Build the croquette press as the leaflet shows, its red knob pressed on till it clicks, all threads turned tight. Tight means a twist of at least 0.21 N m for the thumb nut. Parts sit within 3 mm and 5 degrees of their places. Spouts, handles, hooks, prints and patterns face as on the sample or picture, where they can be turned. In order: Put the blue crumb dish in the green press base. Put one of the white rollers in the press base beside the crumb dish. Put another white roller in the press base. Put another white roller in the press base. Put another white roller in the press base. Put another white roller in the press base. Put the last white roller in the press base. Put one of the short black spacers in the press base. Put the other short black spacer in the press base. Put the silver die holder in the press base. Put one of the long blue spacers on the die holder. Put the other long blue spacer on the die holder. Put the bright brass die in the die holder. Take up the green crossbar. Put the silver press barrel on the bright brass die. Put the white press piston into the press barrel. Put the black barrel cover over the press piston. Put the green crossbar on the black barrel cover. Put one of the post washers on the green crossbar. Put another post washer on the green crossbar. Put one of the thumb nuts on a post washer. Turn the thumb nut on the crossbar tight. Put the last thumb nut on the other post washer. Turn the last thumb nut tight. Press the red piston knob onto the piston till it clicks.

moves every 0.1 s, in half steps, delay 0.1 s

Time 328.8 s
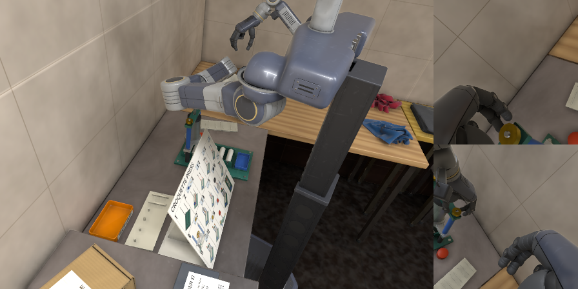C540 R544632578500600500403500477042t515518625i524576625m507575625r490541566l478539559e623623555 L501681531501600500582499443027t516469622i523424625m506431624r490460564l479461557e482624448

Lt499511503i501502501m500496502r500500502l500500502
Lt499514503m501495502r500500502l500500502
Lt499514502i501500500m501495501l500501502
Lt500504500m500499500r500500502l500500502
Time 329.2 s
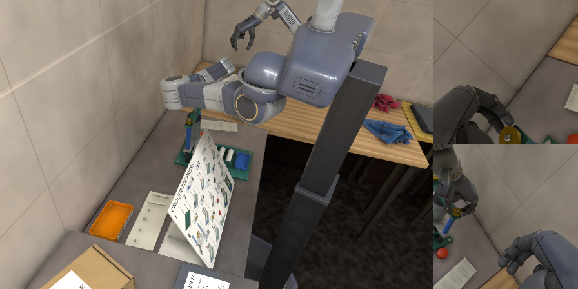C540 R544632577500600500403500477042t515518625i524576625m507575625r490541566l478539559e623623555 L500681531501600500582499443037t515479625i524427626m506427626r490460565l479461558e482623448

Lt500491500i500505500m500505500
Lt500486499i500511500m500512499
Lt500493499i500502500m500503499
Lt501485495i499507498m499507497r500500498l500500498
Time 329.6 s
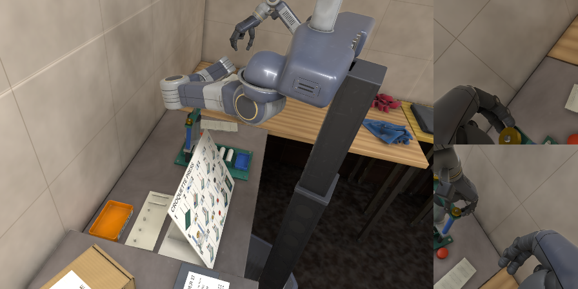C540 R544632578500600500403500477042t515518625i524576625m507575625r490541566l478539559e623623555 L500681532501600500582499443025t515473625i524433626m507433626r490460566l479461560e482623448

Lt503474491i498512496m499512495r500500497l501500497
Lt504469488i498516495m499516494r500500497
Lt503471488r500500497l501499497
Lt503470488i497517495m500516494r500500497
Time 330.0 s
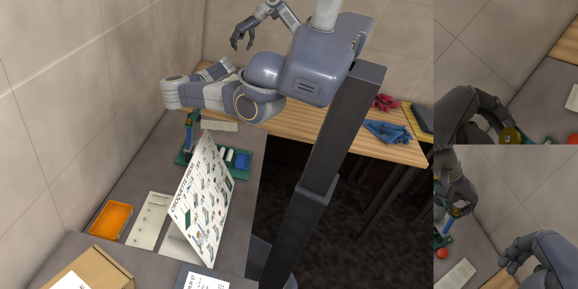C540 R544632578500600500403500477042t515518625i524576625m507575625r490541566l478539559e623623555 L501681532501600500582499443020t516469624i524434625m506434625r490460563l479461557e482623448

L498498499500496500500t501477492i498513496m500513496r500500497l500500498
L498498496500486500500t500480493i498512497m500511496r500500497l500500498
L498498493500474500500l500500498
L498498493499468502500t501477491i498512496m500512495r500499497l500499498
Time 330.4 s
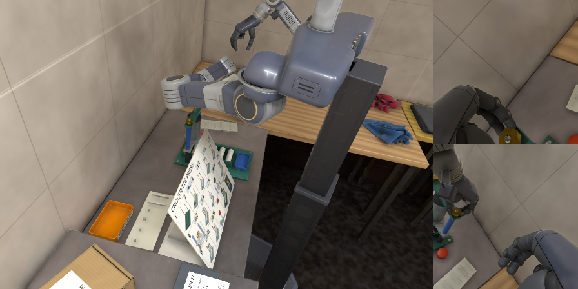C540 R544632577500600500403500477042t515518625i524576625m507575625r490541566l478539559e623623555 L500681532501600500586499449021t515470624i524435625m506434625r490460560l479460554e484624450

L498498490499468502500t502474490i498513495m499514494l500499498
L498498490500468500500t504471488i497514495m499516493
L496498489500466500500t506470488i497515495m499517493r499499499l500499499
L497498487499466502500i497514495e525494526
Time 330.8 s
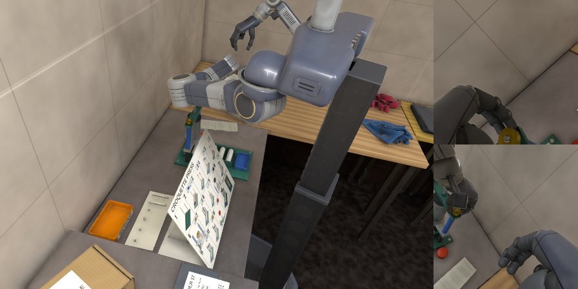C540 R544633578500600500403500477042t515518625i524576625m507575625r490541566l478539559e623623555 L501681532501600501596499474020t510469623i524436625m507433625r490459557l478459551e489624454

L497498487499464502500t509470487m498518492r500499499
L497498487499464502500
L497498485498464499500t512470488m498519492r500498499
L497498485498464499500
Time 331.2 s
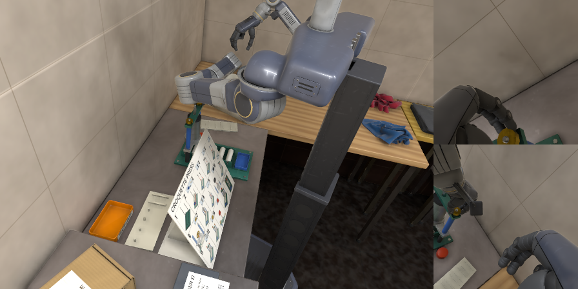C540 R544633578500600500403500477042t515518625i524576625m507575625r490541566l478539559e623623555 L501681532500600501600500495019t509468623i525437625m505433625r490458556l478458551e494624459

L498498487497464500500
L499498489499464502500t514470488i496514495m500517493
L498498490499466502500
L499498492498466499500t515470487
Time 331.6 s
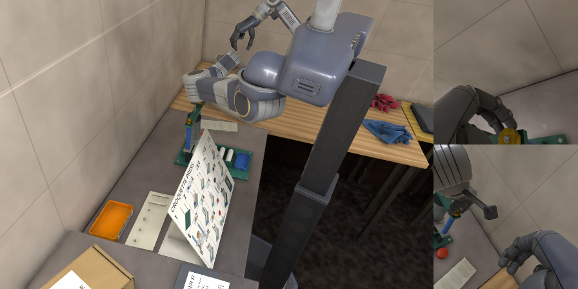C540 R544632578500600500403500477042t515518625i524576625m507575625r490541566l478539559e623623555 L500681532500600500598500521018t509469623i525437625m506434625r490457556l478458551e501623463

L500498494498470499500
L500498494500482500500
hold
Li496517494m500514493
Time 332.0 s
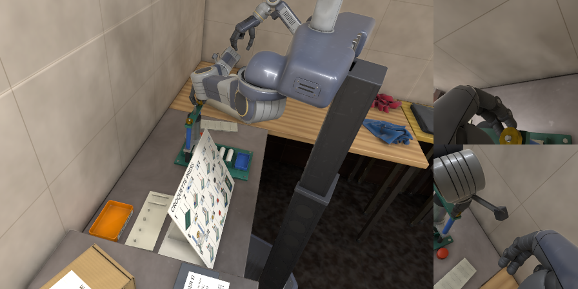C540 R544632577500600500403500477042t515518625i524576625m507575625r490541566l478539559e623623555 L500681532501600500594499534019t516469624i525435625m505436625r490457556l478458551e505623466

hold
Lt505476491i497513496m500510496
Lt502492498i499504499m500503499
Lt500501500i500499500m500499500
Lt500502500i500498500m500498500
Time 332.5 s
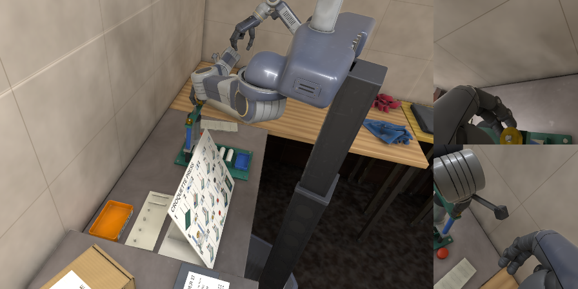C540 R544632577500600500403500477042t515518625i524576625m507575625r490541566l478539559e623623555 L500681532501600500594499535023t516472624i526434625m505434625r490457556l478458551e505623466

Lt501502500i500497500m500497500
Lt501503500i500496500m500496500
Lt500509500i499492500m501491500r500502504l500501504
L503498497i499495500m501494500r500501503l500501503
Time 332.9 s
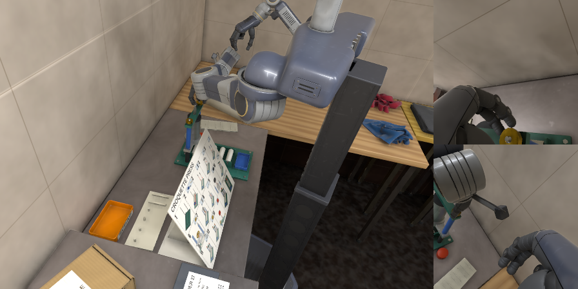C540 R544632578500600500403500477042t515518625i524576625m507575625r490541566l478539559e623623555 L500681532501600500594499535032t516476624i525429625m505429625r490457557l478459552e505623466

Lt499505500i499497500r500502506l501502506
Lr500501504
Lr500500504l500500503
L504498498r500500502l500500502
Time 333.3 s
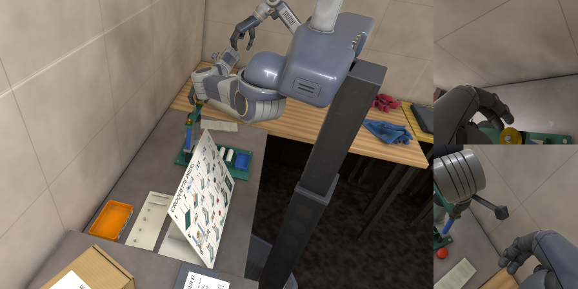C540 R544632577500600500403500477042t515518625i524576625m507575625r490541566l478539559e623623555 L500681532501600500594499535040t515481624i524426625m506426625r490459563l479461558e505623466

L506500500r500500502
L508500499
L511498496500502500500r500500502
L518498479499514502500r500501501l500500501e479504485
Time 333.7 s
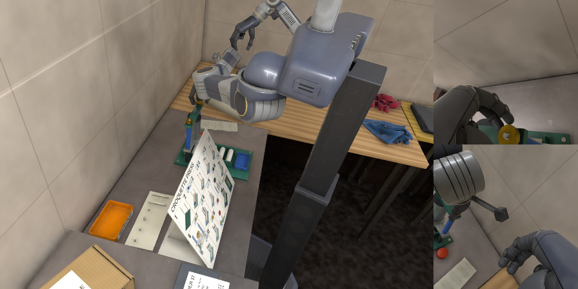C540 R544632578500600500403500477042t515518625i524576625m507575625r490541566l478539559e623623555 L502681532501600500594499534041t515481624i524426625m506425625r490459565l479461559e506623466

L525498458500528500500m501500500r500501501e454514471
L532500459500534500500i498503500
L536498476500536500500i498505500
L536498494500536500500i499507499
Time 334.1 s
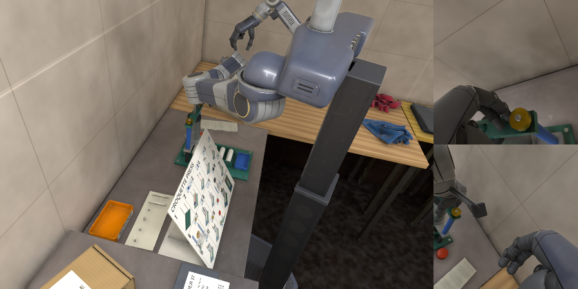C540 R543632577500600500403500477042t515518625i524576625m507575625r490541566l478539559e623623555 L507681526500600500599500512042t515481624i523422626m507425625r490460566l478461560e498626460

L531498510500536500500i500506499
L522498536500538500500i501505499
L507500553500538500500i501501500
L494500542500536500500i501498500e495484503
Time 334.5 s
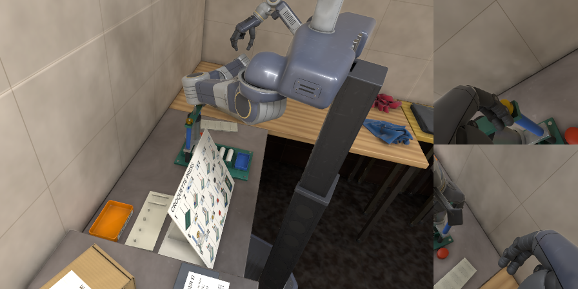C540 R544632577500600500403500477042t515518625i524576625m507575625r490541566l478539559e623623555 L512680532499600500599500484037t515481624i523429625m505430624r490460566l478461560e498624461

L478500526501536498500i500497501e475486489
L468502507501536498500m501494502
L464500493501536498500
L464498475501536498500m500498501
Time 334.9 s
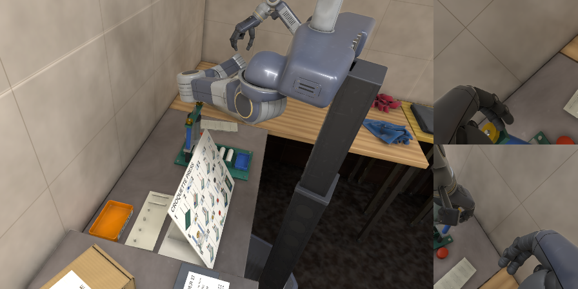C540 R543633578500600500403500477042t515518625i524576625m507575625r490541566l478539559e623623555 L507681536500600500591500458041t515481624i523426626m507425625r490460566l478461560e490623456

L465498460500532500500
L480498468500520500500m499501500
Lm499502499
hold
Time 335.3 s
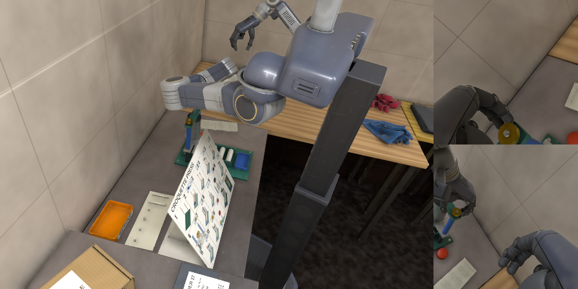C540 R544632577500600500403500477042t515518625i524576625m507575625r490541566l478539559e623623555 L502680530500600500583500444042t515481624i524425626m506424626r490460566l478461560e482624448

Lm500502499
L503498500
L518498513i500501499m500502499
L536500522i500501500m500503500e529494534
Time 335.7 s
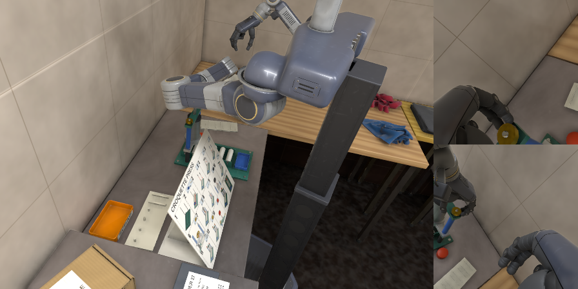C540 R543632577500600500403500477042t515518625i524576625m507575625r490541566l478539559e623623555 L503681532500600500583500444042t515481624i523426625m506423625r490460566l478461560e484624449

L542500512e524494528
L543500492
L533500473m500507499
L518500457m500508498
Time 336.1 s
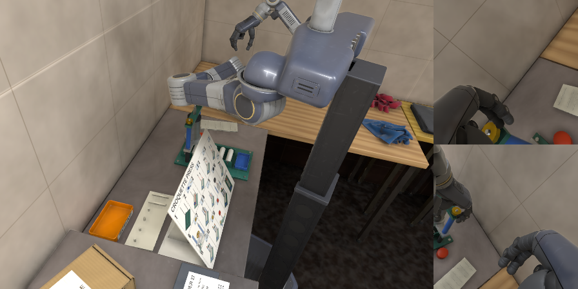C540 R544633578500600500403500477042t515518625i524576625m507575625r490541566l478539559e623623555 L512681531500600500583500444041t515481624i523426626m507425626r490460566l478461560e487624453

L488498443
L463500435e460504451
L451504453m499499501e465498458
L455502485i500498500m499497501
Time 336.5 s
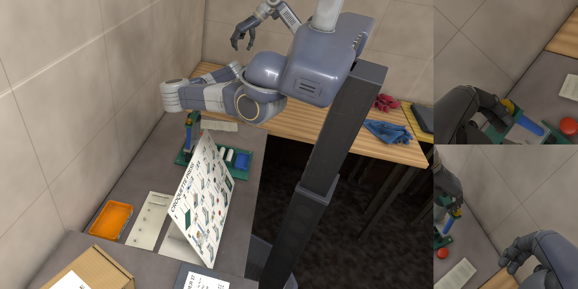C540 R544632577500600500403500477042t515518625i524576625m507575625r490541566l478539559e623623555 L506681521500600500583500444037t515481624i523429625m507430624r490460566l478461560e480625444

L463500510m500496501
L472500526i501494500
L495498540i501495500
L510498547
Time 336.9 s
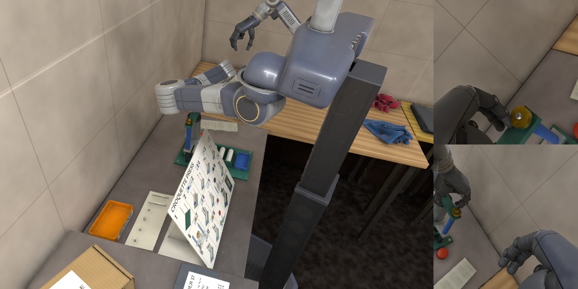C540 R543632577500600500403500477042t515518625i524576625m507575625r490541566l478539559e623623555 L500681527500600499583500445041t515481624i522425625m507426625r490460566l478461560e480624445

L517496535i502494501
Li501499500
Li500502500
Li500503500
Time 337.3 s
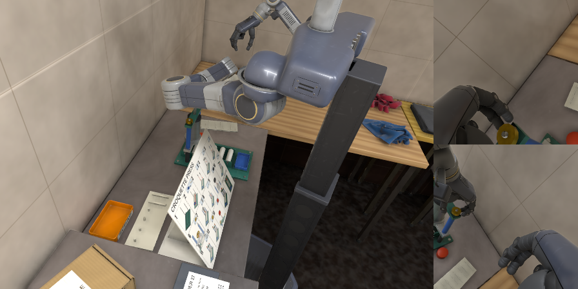C540 R544633578500600500403500477042t515518625i524576625m507575625r490541566l478539559e623623555 L502681531500600500583500444042t515481624i524423625m507425626r490460566l478461560e483624448

hold
hold
L500500497
L500500497
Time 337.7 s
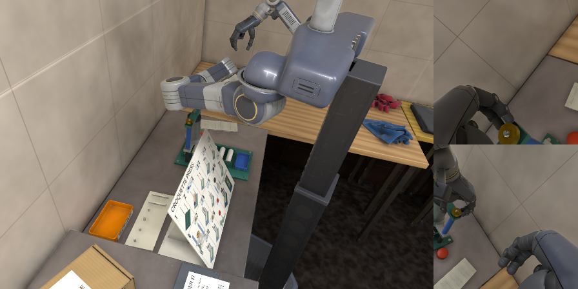C540 R544632577500600500403500477042t515518625i524576625m507575625r490541566l478539559e623623555 L502681531500600500583500444041t515481624i524425625m507425625r490460566l478461560e482624448

hold
hold
hold
L496498499t500492500i500509500m500509500
L492498504t500488500i500512500m500512500
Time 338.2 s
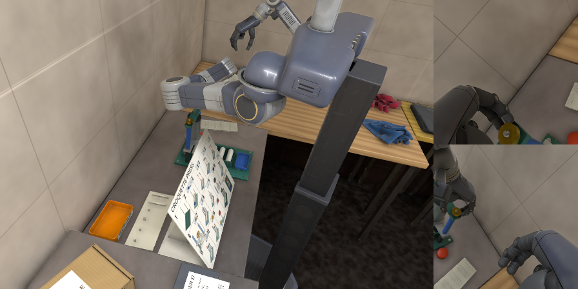C540 R544632577500600500403500477042t515518625i524576625m507575625r490541566l478539559e623623555 L501681531500600500583500444032t515477624i524430626m507430626r490460566l478461560e482624448

L493498502t500489500i500509500m500506500
L497498500t500499499i499501499m500500498l501500499
Lt501490496i498504498m499504497r500499498l501500498
Lt502477491i498510496m499511495r500500497l501500497
